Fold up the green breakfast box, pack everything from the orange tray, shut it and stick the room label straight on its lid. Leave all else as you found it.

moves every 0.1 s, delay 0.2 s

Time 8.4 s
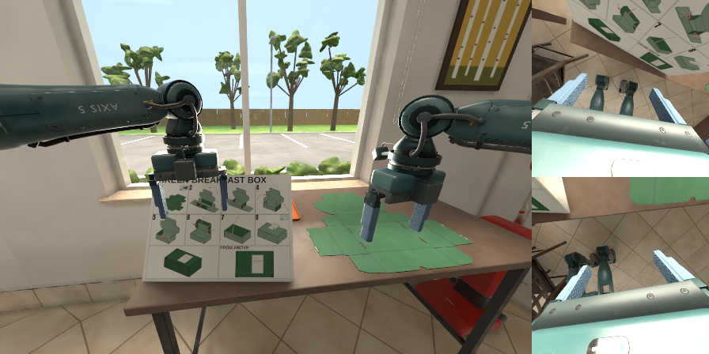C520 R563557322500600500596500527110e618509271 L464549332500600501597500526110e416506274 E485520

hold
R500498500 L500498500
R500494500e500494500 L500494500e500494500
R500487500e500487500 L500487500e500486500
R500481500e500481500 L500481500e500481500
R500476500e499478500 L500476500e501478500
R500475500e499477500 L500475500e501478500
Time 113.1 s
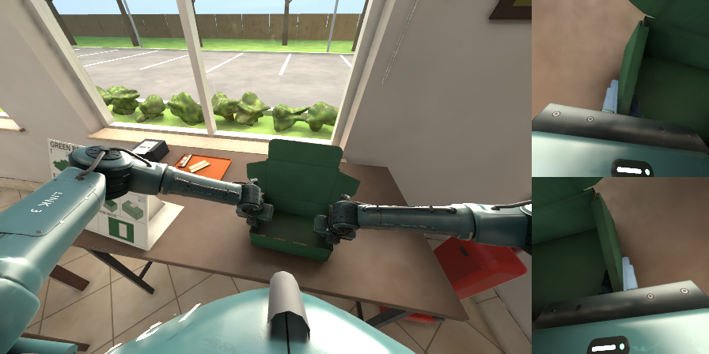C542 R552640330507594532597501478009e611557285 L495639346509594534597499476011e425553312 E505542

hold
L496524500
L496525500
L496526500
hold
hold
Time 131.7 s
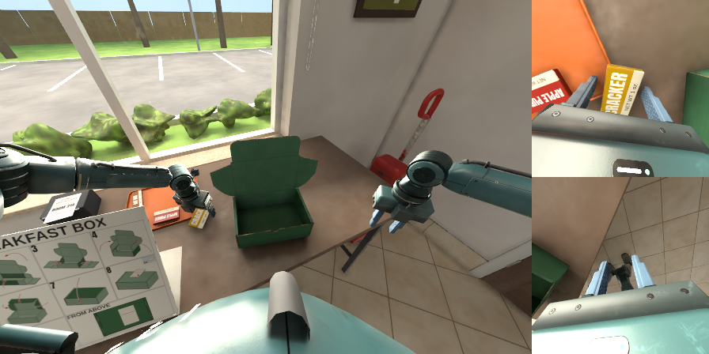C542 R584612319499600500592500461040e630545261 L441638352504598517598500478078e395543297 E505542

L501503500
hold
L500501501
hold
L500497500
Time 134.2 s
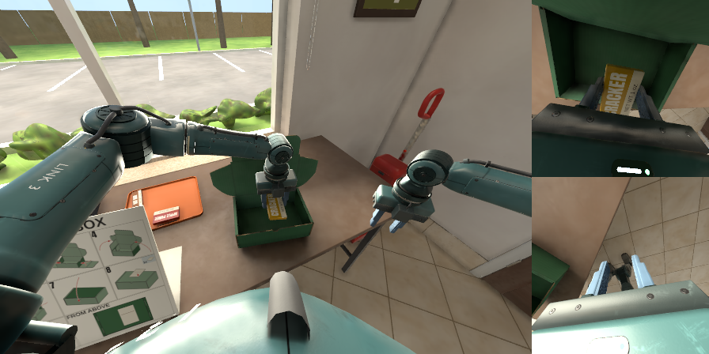C542 R584612319499600500592500461040e630545261 L510613344499600503599500516055e441536315 E505542

L499500503
hold
hold
hold
hold
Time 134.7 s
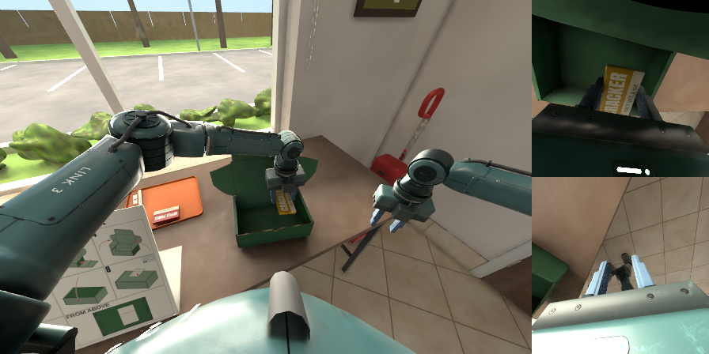C542 R584611319499600500592500461040e630545261 L515614347500600504598500519055e450538315 E505542

L499501501
hold
hold
hold
L501517501
L501535502
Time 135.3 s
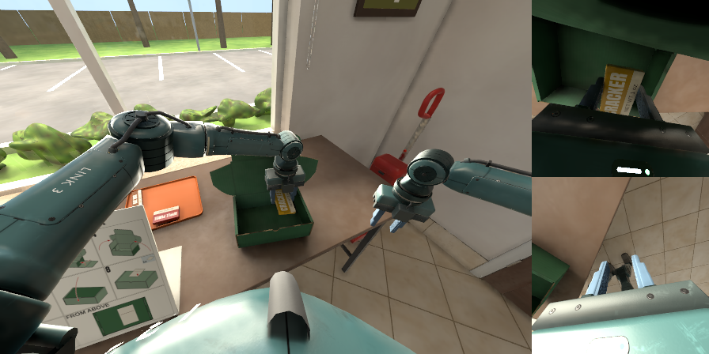C542 R584611319499600500592500461040e630545261 L515614348500600504598500519055e450539315 E505542

L501544502
L501541502
L501532501e511518497
L501521501
L500516500
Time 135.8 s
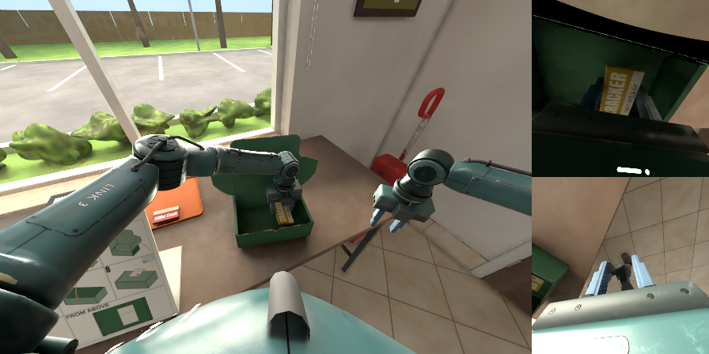C542 R584611319499600500592500461040e630545261 L515632349499600503598500519055e453549314 E505542

L500515500
L500509500
hold
hold
hold
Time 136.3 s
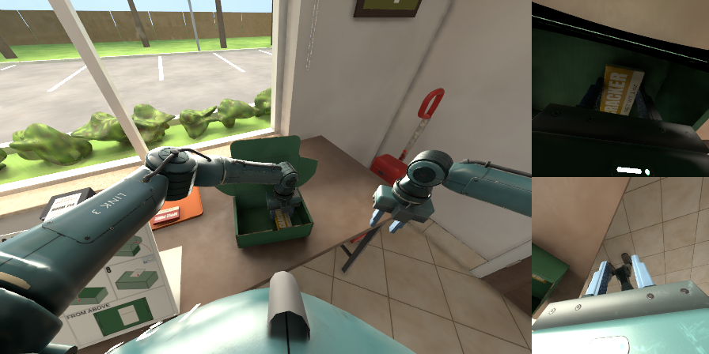C542 R584612319499600500592500461040e630545261 L515640349500600504598500519055e456555313 E505542

L500500500
hold
L501500499
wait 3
L500499500500501500524
L500494500
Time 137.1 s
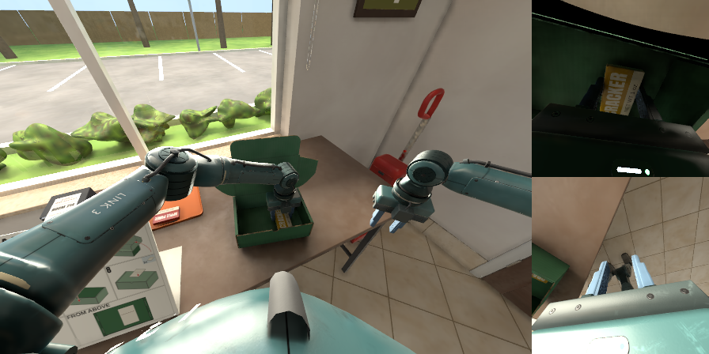C542 R584612319499600500592500461040e630545261 L516640349500600504598500519055e456555313 E505542

L500475501500500500500
L499455500e489472506
L495445498500498500500e484464506
L487448495500496500500e478465505
L467465488500489501500e462473502
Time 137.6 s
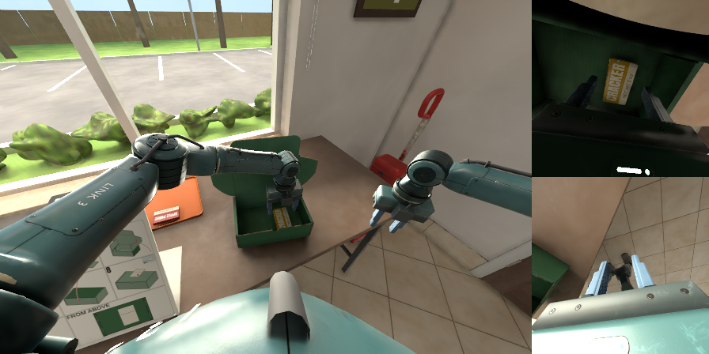C542 R584612319499600500592501461040e630545261 L515624348500600504598499519079e451544315 E505542

L447483480500482501500e443479497
L436493477500478500500e437481492
L433496477500476501500e436485486
L433496480501474501500e439489481
L431498483500472502500e441492476
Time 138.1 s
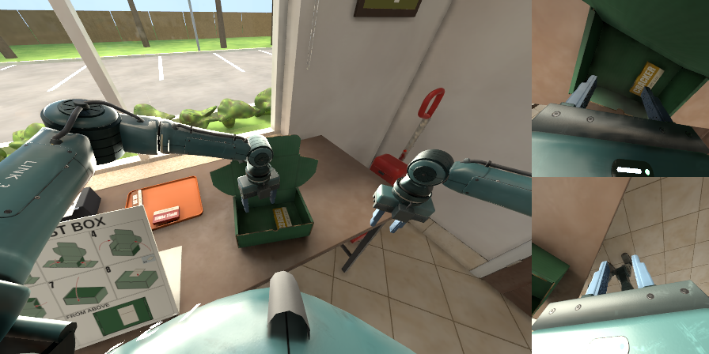C542 R584612319499600500592501461040e630545261 L489613339498600505588499548079e424532312 E505542

L430500487500470502500e445494472
L431501492500469502500
L433503497500468502500
L435504502501468502500
L438506508500468503500e470503473
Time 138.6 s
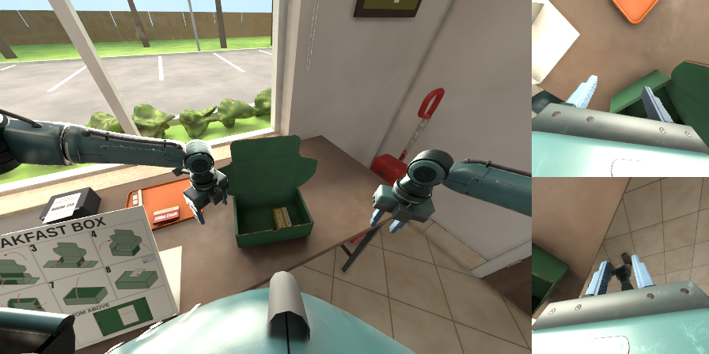C542 R584611319499600500592501461040e630545261 L453612333493600504550500587079e395530296 E505542

L440508513500468503500e480504480
L442510519500467503500e487504486
L444512524500468502500e493505492
L445513530500468502500
L449514530500470503500
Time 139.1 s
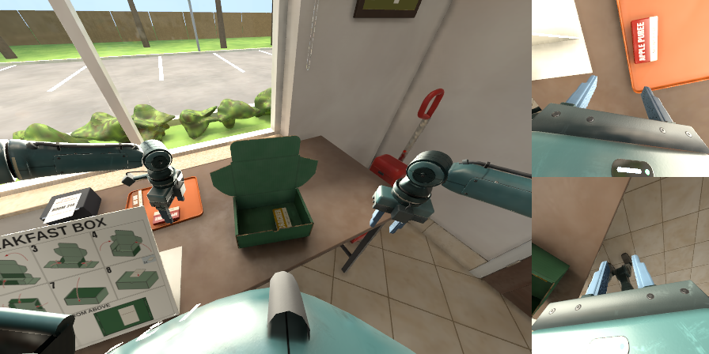C542 R584612319499600500592500461040e630545261 L424616339488599500498500600079e386533287 E505542

L468509520500481502500
L489503508
hold
hold
hold
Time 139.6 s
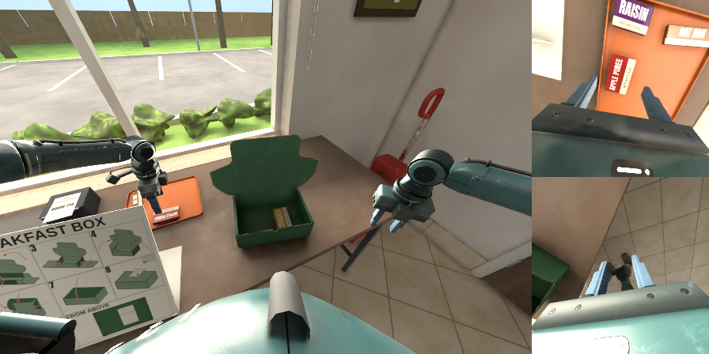C542 R584611319499600500592500461040e630545261 L407620349487599495464500593079e387536288 E505542

hold
L498517502500502500494
L496533503500503500500
L496536502
L497529501500501500500
L499524501e507510506
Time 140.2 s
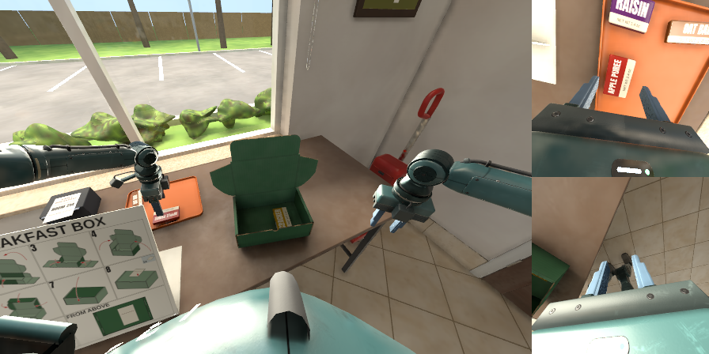C542 R584611319499600500592500461040e630545261 L406627350487599495466500594073e388539290 E505542

L500520500e506507505
L500512500e503504502
L500504500e501502501
Le500500500
hold
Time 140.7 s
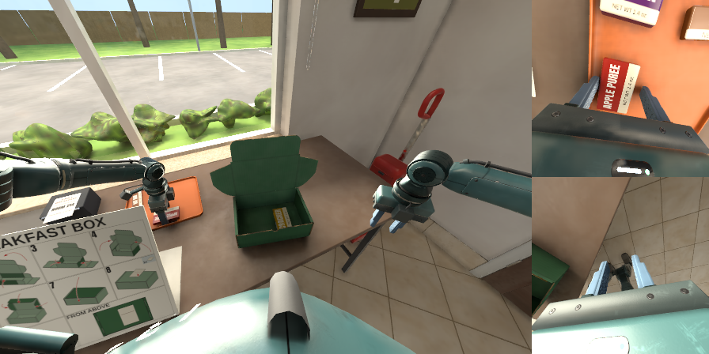C542 R584612319499600500592500461040e630545261 L406639350487599495467500594073e391544293 E505542

hold
L500500499500500500472
L501500498
L501500498
L501497498
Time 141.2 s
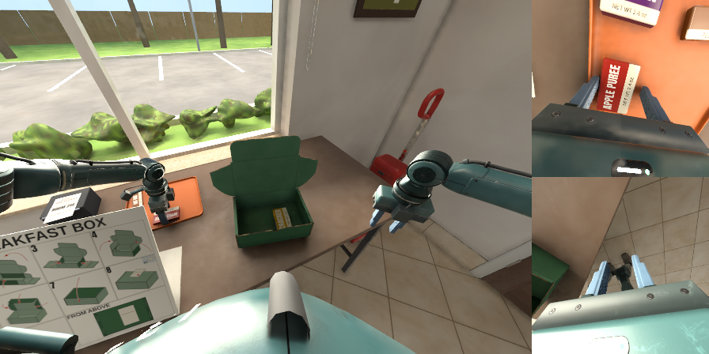C542 R584612319499600500592500461040e630545261 L406639350487599495467500594069e391545293 E505542

L500483499
L502470499500502500500
L510468495501509500500
Re500501500 L519474490500518500500e493484493
L527479486499524500500e495486494
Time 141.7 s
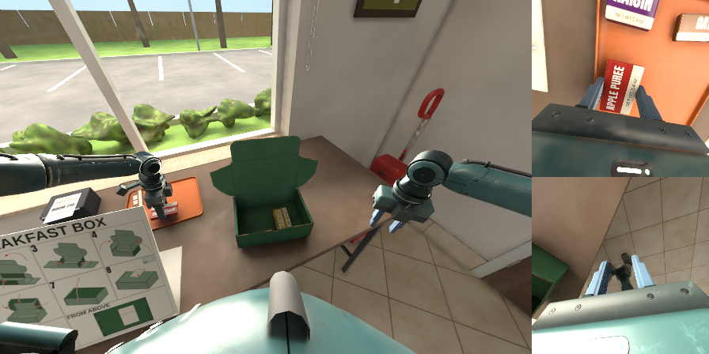C542 R584612319499600500592500461040e630545261 L408630349487599497472499596055e388540290 E505542

L532481485499526500500e497489496
L536482484500526500500e498490497
L538483485500526499500e502489501
L541483485500526500500
L543484486499526500500
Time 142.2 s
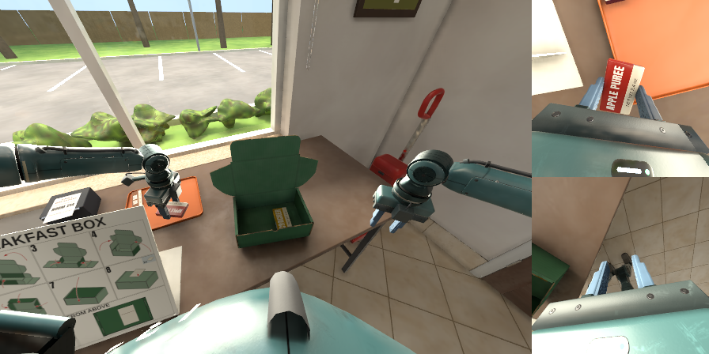C542 R584612319499600500592500461040e630545261 L423620342486599503514499599055e386535288 E505542

L546485488499527500500
L548487490500526499500
L550489493500526499500
L552491495500526500500e528493523
L555494499500527500500e536493526
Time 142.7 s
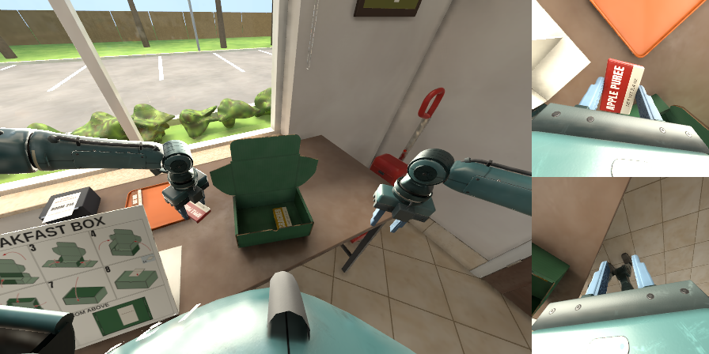C542 R584611319499600500592500461040e630545261 L447612335489599509558500581055e392530293 E505542

L556497503500527500500e538497525
L557502508500526499500e543501524
L558505512500526499500
L557509517500525499500
L553510519500523500500
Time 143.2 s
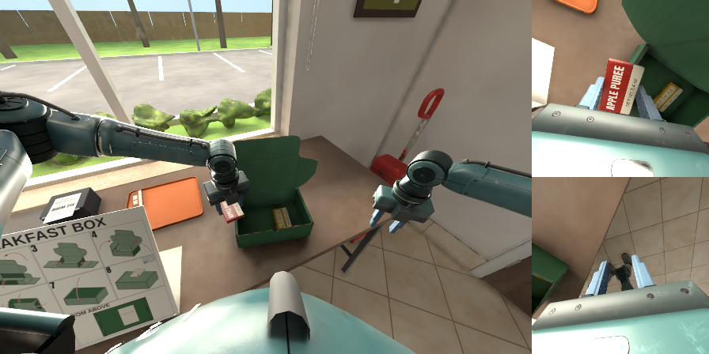C542 R584612319499600500592500461040e630545261 L476611337494599512590500544055e411529306 E505542

L533507513501514500500
L512503505501505499500
hold
hold
hold
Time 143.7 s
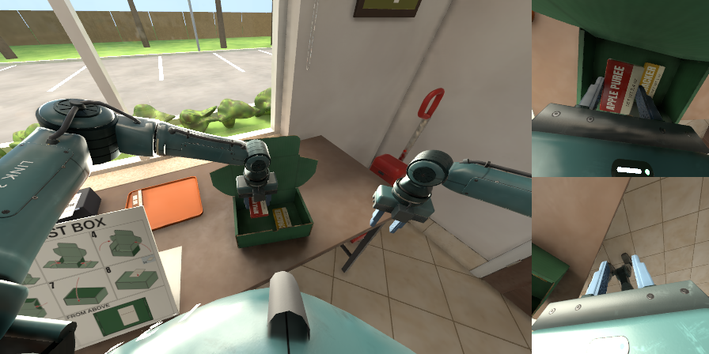C542 R584612319499600500592500461040e630545261 L494615343498599514598500518055e429533313 E505542

hold
L500516502
L500534503500501500500e507516502
L500543503
L500539503
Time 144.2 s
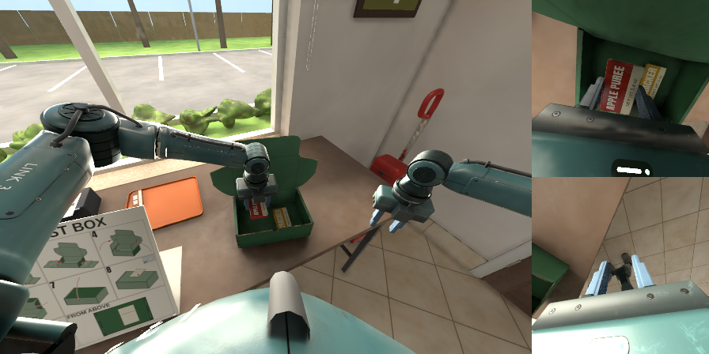C542 R584612319499600500592500461040e630545261 L494621344498599513598500518055e430537313 E505542

L500531502
L500521501
L500516500
L500513500
L500509500
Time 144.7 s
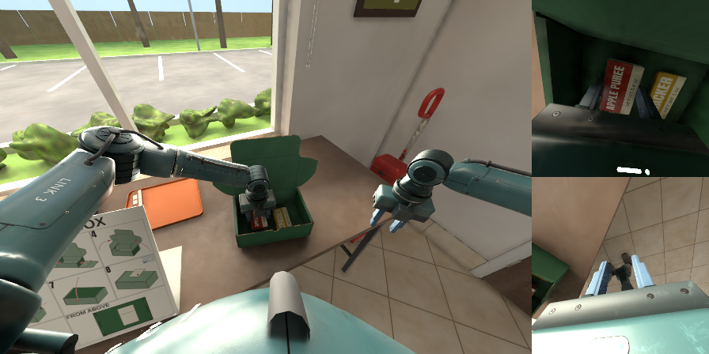C542 R584611319499600500592500461040e630545261 L494636345498599514598500518055e433545314 E505542

hold
hold
hold
L500498500500500500516
L500494500
L500476500e497483501
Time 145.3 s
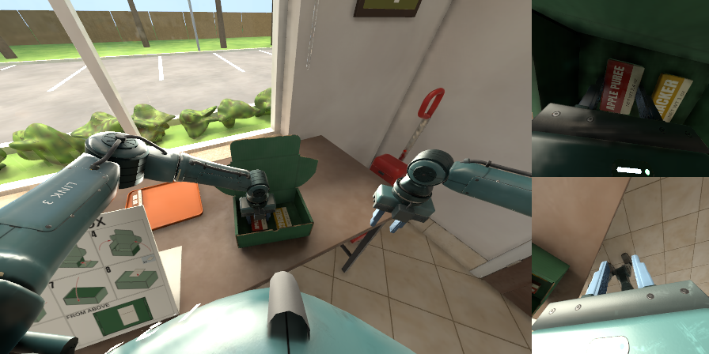C542 R584611319499600500592500461040e630545261 L494639345498599514598500517055e434548314 E505542

L500458500e491471500
Re500499500 L497447500e487468499
L489450498e482469496
L468463496500499501500e465475490
L446479494501498501500e450483483
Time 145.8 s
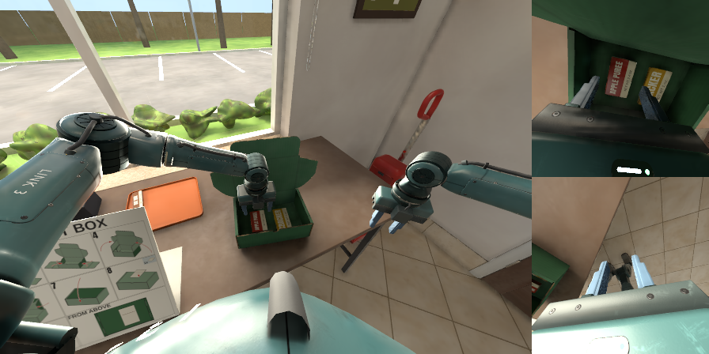C542 R584612319499600500592500461040e629546261 L492619344498599514598499517071e428535313 E505542

L434489494501497500500e444490477
L433492495501496500500e445493472
L433494498501496501500e448495468
L432496502502496501500
L433498506502495501500
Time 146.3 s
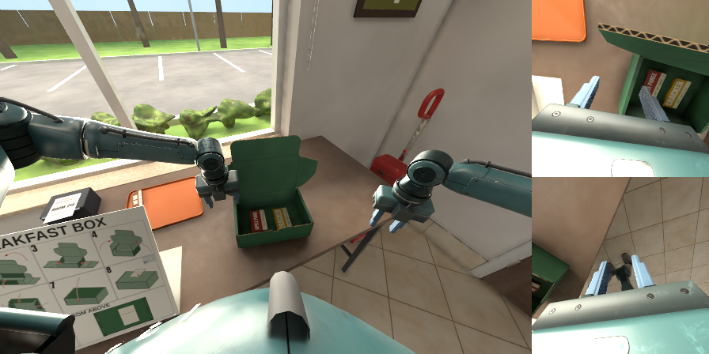C542 R584612319499600500592501461040e630545261 L464611342497599516598499522071e406529303 E505542

L433500510502495502500
L434503516502494502500e474504472
L436505521502494502500e482504479
L438508525503494501500e488505485
L439511527503494501500
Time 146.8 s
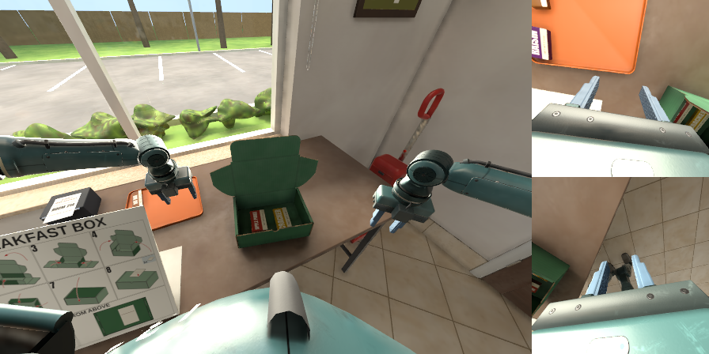C542 R584612319499600500592501461040e630546261 L428611347493598519595500531071e385531286 E505542

L440511529503493501500
L441511529503493502500
L439512528503494502500
L437511525503495501500e505508507
L436509521503495501500
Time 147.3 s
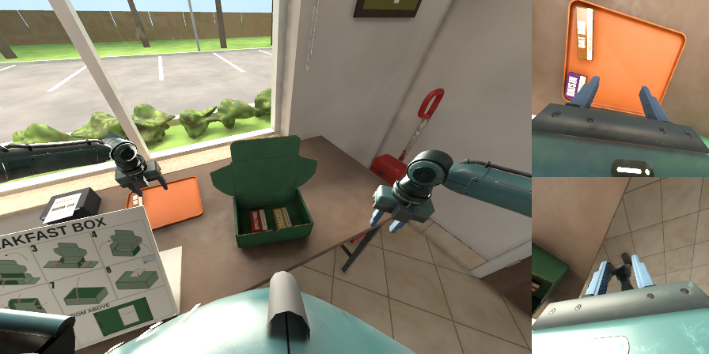C542 R584612319499600500592501461040e630545261 L395617361489597523591500542071e381535281 E505542

L440507517503495502500
L462504510
L486501504
hold
hold
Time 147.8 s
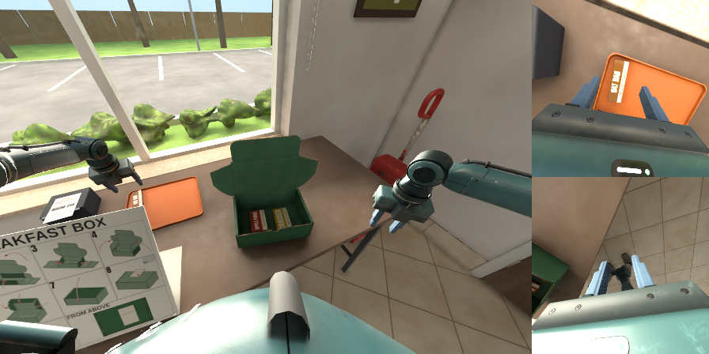C542 R584612319499600500592500461040e630545260 L368620369486596525588500548071e384541285 E505542

hold
hold
hold
L502500501
hold
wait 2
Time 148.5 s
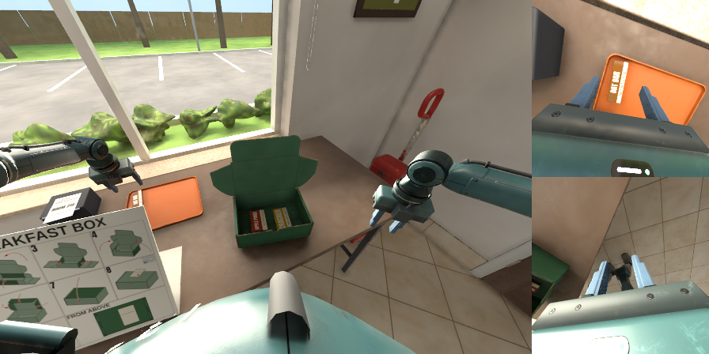C542 R584612319499600500592500461040e630545261 L369620369486596526588500548071e384541285 E505542

L501515498500499500478
L503529497
L503532498500499500500
L502526499
L502520499500499500500
